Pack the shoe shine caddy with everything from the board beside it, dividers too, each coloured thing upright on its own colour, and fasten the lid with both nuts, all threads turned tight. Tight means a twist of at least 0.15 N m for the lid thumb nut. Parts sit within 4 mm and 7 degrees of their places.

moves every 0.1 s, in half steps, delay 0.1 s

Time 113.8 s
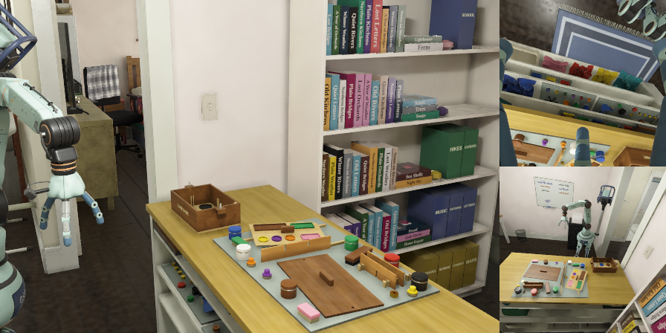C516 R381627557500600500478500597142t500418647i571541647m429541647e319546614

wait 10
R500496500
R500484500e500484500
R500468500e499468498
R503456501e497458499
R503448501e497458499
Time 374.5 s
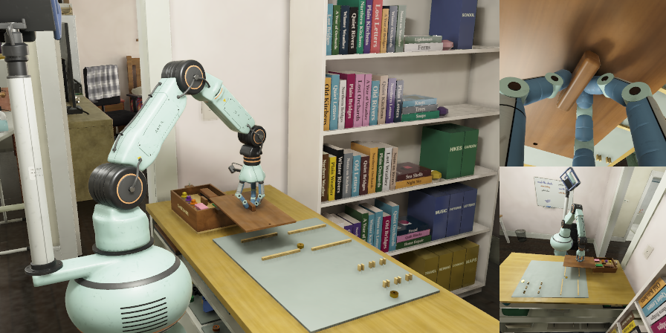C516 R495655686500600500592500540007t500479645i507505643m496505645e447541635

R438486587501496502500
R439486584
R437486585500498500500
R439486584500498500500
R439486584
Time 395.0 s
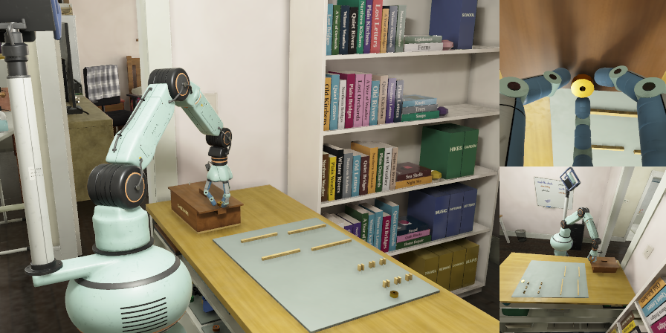C516 R470664707500600500597500524030t500477647i520511646m480512647e436548648

R500500500500390500500
R500500500500390500500
R500500500500392500500
R500500500500392500500
R500500500500392500500
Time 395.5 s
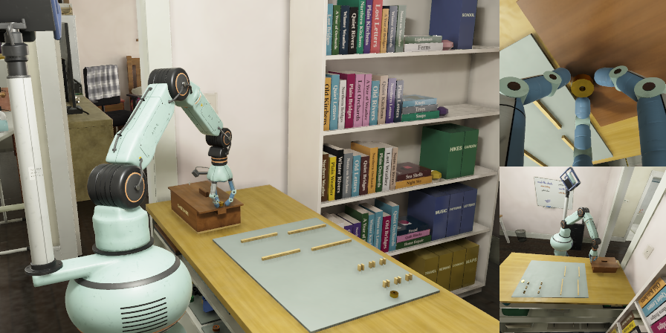C516 R470664707500600501530499595030t500477647i520511646m480512647e436548648

R499500498500392500500
R499500498500390500500
R500500500500390500500
R500500500499394498500
R500500500499392498500
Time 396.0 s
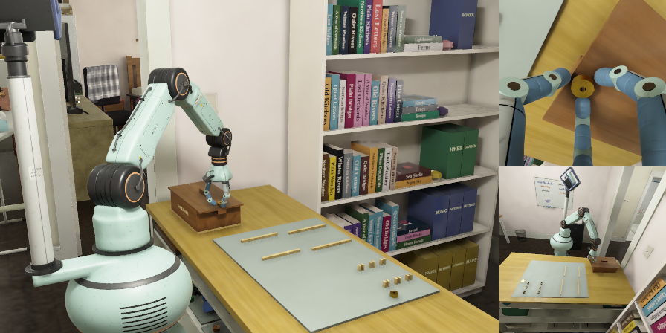C516 R470664707500600501434499575031t500477647i520511646m480512647e436547648

R500500500500390500500
R500500500500392500500
R502500499500392500500
R500500500500392500500t500501499i499500500m502499499
R500500500500392500500t500505498i495497498m506497497
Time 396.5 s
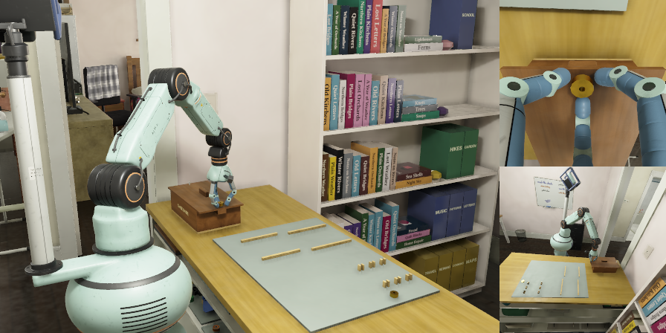C516 R470664706500600501401500483030t500477647i520511646m480512647e436548648

R500500500500398500500t500501500i500501500m501499500
R500500500500434500500t500503500i497498499m504498499
Rt500505498i494496497m506496497
Rt500499501i501500501m499501501
hold
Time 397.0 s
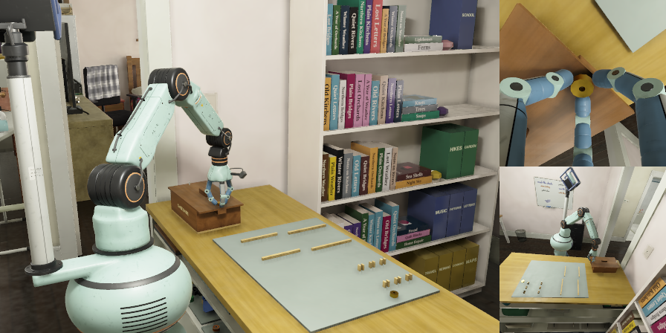C516 R470664707500600501428500431021t500481646i516509645m484509645e436548648

Rt500499501i502501502m499501501
R500500500500504500500t500505498i495498498m505497498
R500502500500514500500t500509496i490495495m510494495
R500502500500550500500t500503500i496498500m503498500
R500500500500588500500t500501500i501500501m500499500
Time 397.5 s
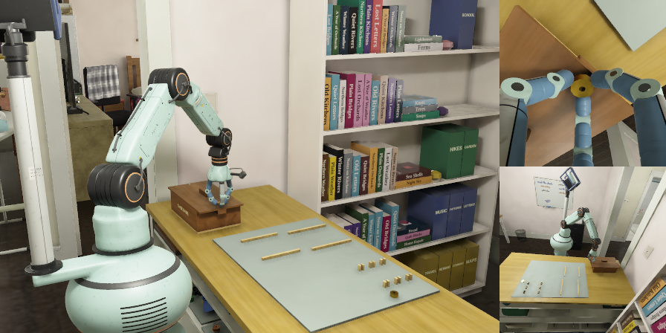C516 R470665707500600501417500445020t500481646i515509645m484509646e436548648

R500500500500606500500t500503499i497498499m504497499
R500502500500608500500t500507496i492495495m509494495
R500502500500610500500t500508496i490495495m510494495
R500500500500610500500
R500500500500608500500
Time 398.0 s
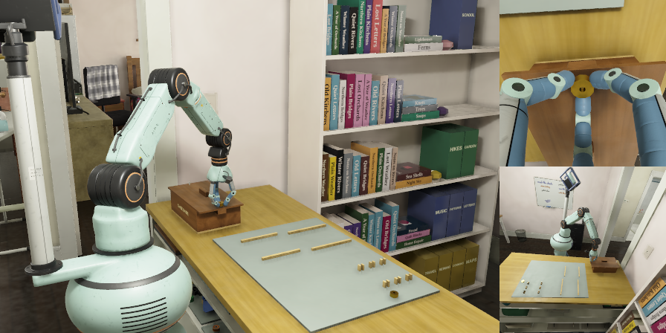C516 R470665707500600501405500532019t500482646i515508645m485509646e436548648

R500500500500608500500
R500500500500610500500
R500500500500610500500
R502500499500610500500
R502500499501608502500
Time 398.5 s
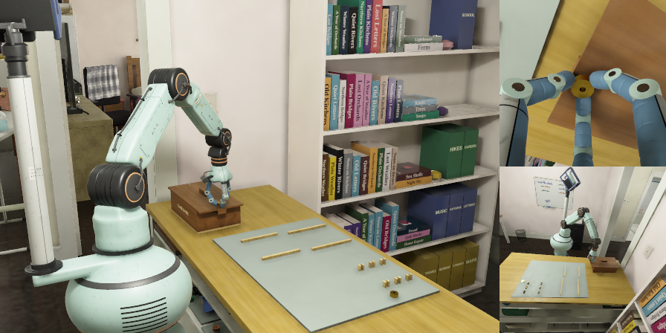C516 R470665707501600500477500597019t500482646i515508645m485509646e436548648

R500500500501610502500
R500500500500608500500
R500500500500610500500
R500498500500608500500
R502498499500608500500m508493495
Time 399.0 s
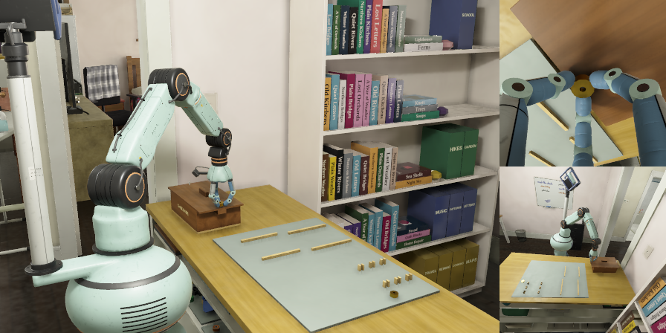C516 R470665707500600500578499562019t500482646i515508645m485509646e436548648

R500500500500610500500
R499500498500608500500
R499498498500610500500
R499498498500610500500
R500500500500610500500
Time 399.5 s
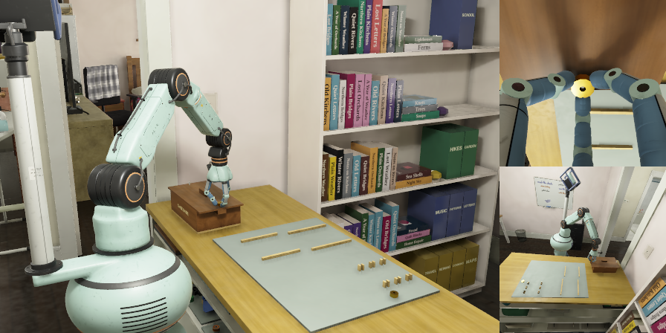C516 R470665707500600500597500476019t500482646i515508645m485509645e436548648

R500500500500610500500
R499498498500610500500
R499498498500610500500
R500498500500610500500t500505498i493497497m506496497
R500498500500610500500t500502499i497499499m502499499
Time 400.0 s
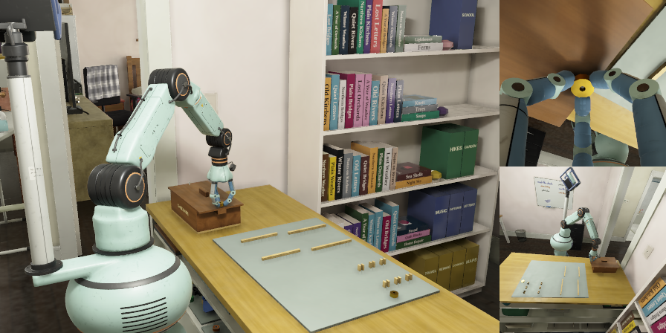C516 R470665707500600500530500405019t500482646i515508645m485509645e436548648

R500498500500600500500t500499500i501501500m499501500
R500500500500560500500t500497500i503502500m497501500
R500500500500508500500m498501500
R500500500500452500500
R500500500500412500500i502501500m499501500
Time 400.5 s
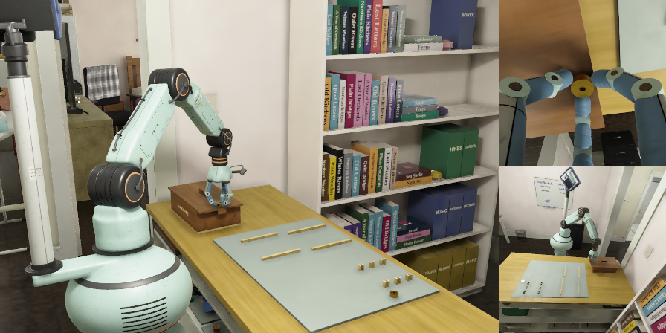C516 R470665707500600500481500402025t500479646i517510646m482510646e436548648

R500500500500394500500t500499500m498501500
R500500500500390500500i502501501m498501501
R500500500502392499500t500498501
R500500500502390499500i501501501
R499500498500392500500
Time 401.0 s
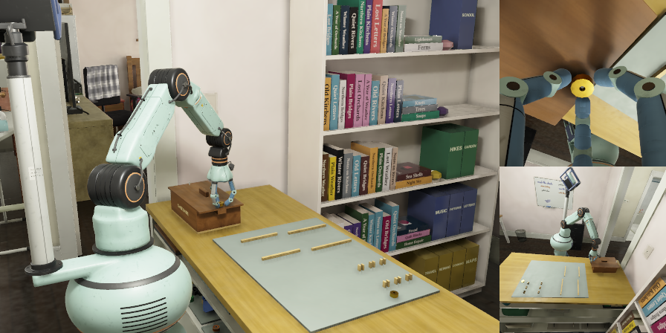C516 R470665707500600501571500429030t500477646i520511646m480511647e436548648

R500500500500390500500
R500500500500392500500
R500500500500392500500
R500500500500390500500
R500500500500392500500
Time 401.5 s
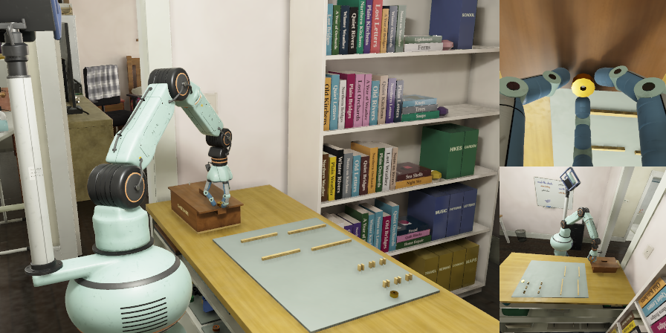C516 R470665707500600501594500534030t500476647i520511647m480512647e436548648

R500500500500392500500
R500500500499390498500
R500500500499390498500
R500500500500392500500
R500500500500392500500
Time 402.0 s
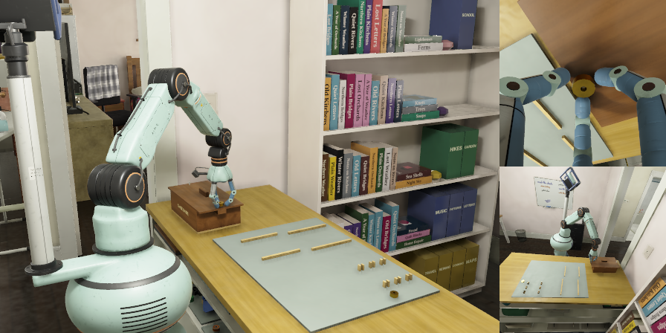C516 R470665707500600501520499598030t500476647i520511647m480511647e436548648

R500500500500392500500
R500500500500390500500
R501500502500392500500
R500500500500392500500
R500500500499390498500
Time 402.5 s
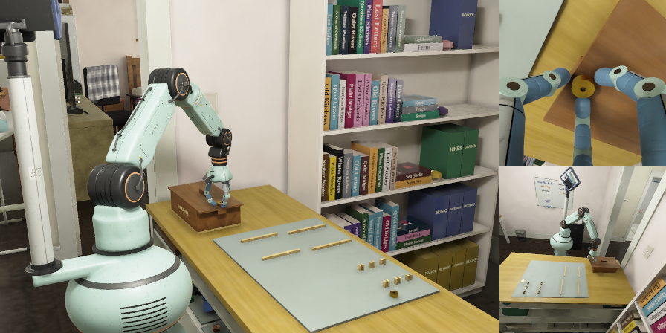C516 R470665707500600501427499569030t500476647i520511647m480511647e436548648

R500500500499390498500
R500500500500390500500
R500500500500392500500
R500500500500392500500t500501500i499499500m501499500
R500500500500392500500t500505498i495497498m505497498
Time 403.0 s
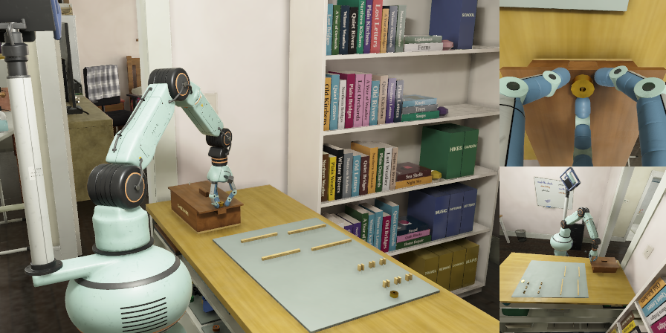C516 R470665707500600501401500484030t500476647i520511647m480511647e436548648

R500500500500396500500t500501500i499500500m501500500
R500500500500436500500t500501500
R500500500500478500500i501501501m499501501
hold
hold
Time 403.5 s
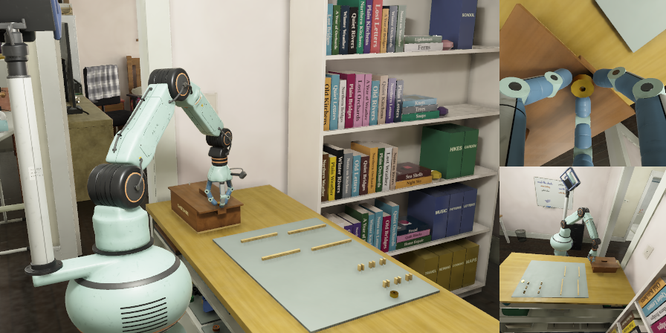C516 R470665707500600501428500431027t500478647i518511647m482511647e436548648

R500500500500504500500t500505500i496497500m505497500
R500500500500516500500
R500500500500552500500t500505500i495497500m505497500
R500500500500588500500t500500499i495497500m500499499
R499500498500604500500t500504498i495498497m505496497
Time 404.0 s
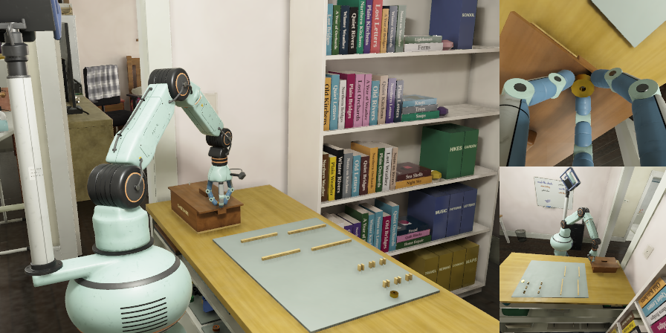C516 R470664707500600501412500453021t500482647i516509647m484510648e436548648

R500502500500608500500t500507497i492496495m509494495
R500500500500610500500t500510496i489494493m514492493
R500500500500610500500
R500500500500610500500m512493494
R500498500500610500500
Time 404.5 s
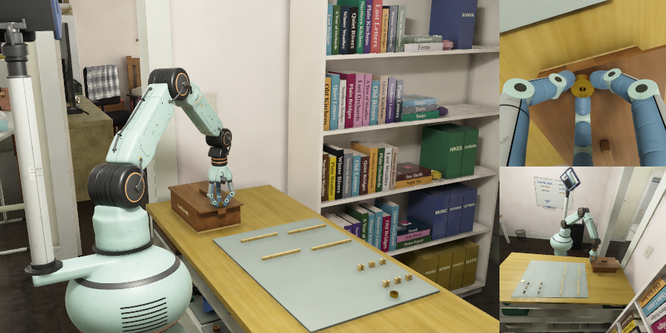C516 R470665707500600501419500559019t500483646i515508646m485509647e436548648

R500500500500610500500
R500500500500608500500
R500498500501608502500
R500498500501610502500
R499500498500608500500
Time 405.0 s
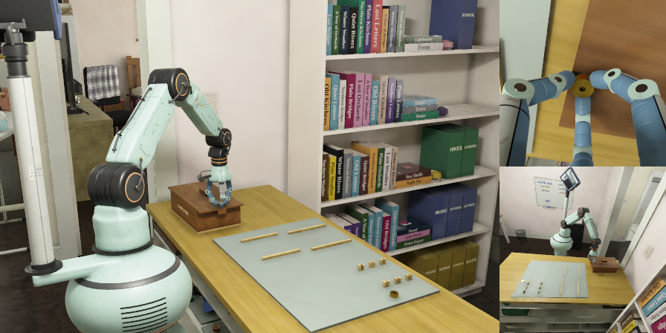C516 R470665707500600501498499600019t500482646i515508646m485509647e436548648

R499500498500610500500
R500498500500610500500
R500498500500610500500
R500498500500608500500
R500498500500610500500
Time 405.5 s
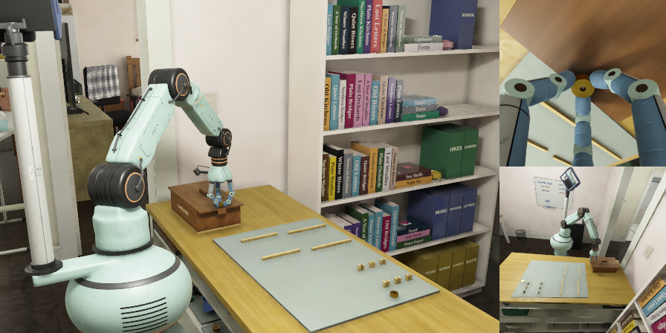C516 R470665707500600500589500545019t500483646i515508646m485509647e436548648

R500500500500610500500
R500498500502608499500
R500498500502610499500
R500498500500610500500
R500498500500610500500
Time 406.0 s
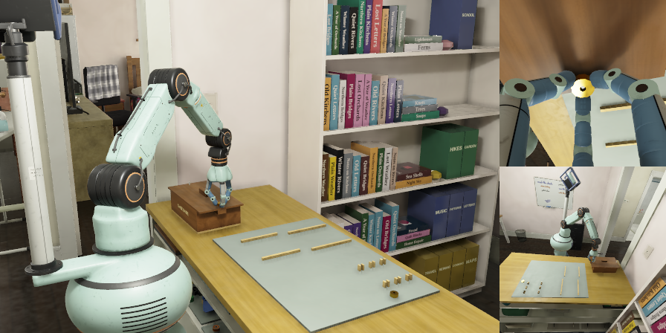C516 R470665707500600500590500456019t500483646i515508646m485509647e436548648

R500498500500608500500
R499498498500608500500
R499498498500610500500t500506497i492495496m509494496
R500498500500610500500t500502499i497498499m503498499
R500498500500600500500t500499500i501501500m499501500
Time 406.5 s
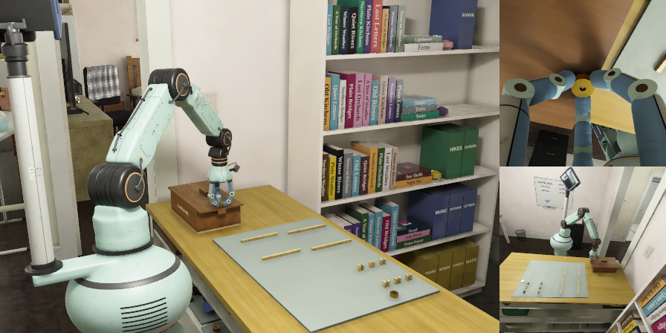C516 R470665707500600500509500400019t500482646i515508646m485509647e436548648

R500498500500558500500t500497500i502502500m497502500
R500500500500510500500t500496500i504503500m496502500
R500500500500454500500
R500500500500412500500m497501500
R500500500500392500500t500499500
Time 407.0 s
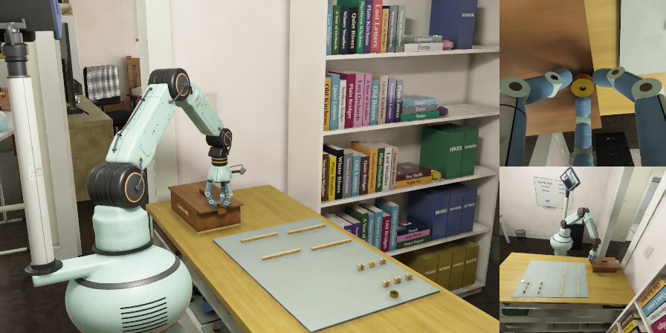C516 R470665707500600500506500400029t500478647i520511647m481512647e436548648

R500500500500390500500t500499500
R499500498500392500500
R499500498500392500500
R500500500500390500500
R501500502500390500500
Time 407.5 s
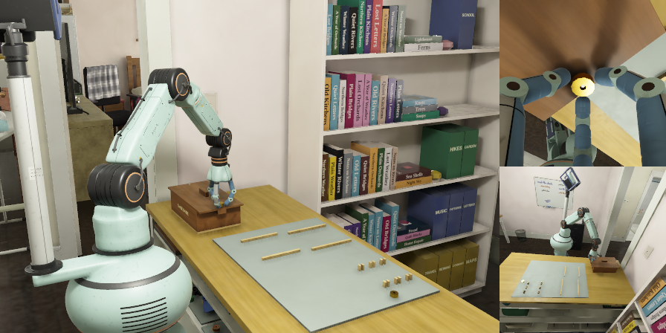C516 R470665707500600500589500454031t500477647i520511647m480512647e436548648

R500500500500392500500
R500500500500392500500
R500500500500392500500
R500500500500390500500
R500500500500392500500
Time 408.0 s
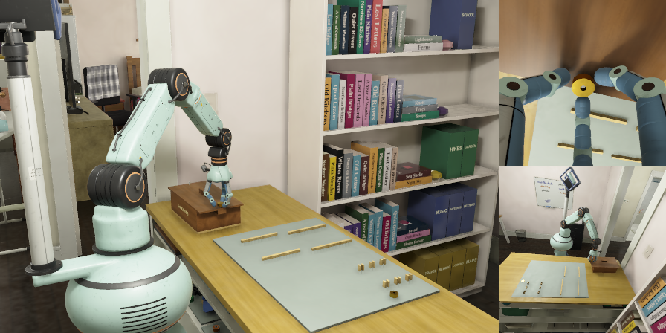C516 R470665707501600500590499543031t500477647i520511647m480512647e436548648

R502500499500392500500
R502500499500392500500
R500500500500392500500
R498500501500392500500
R500500500500390500500
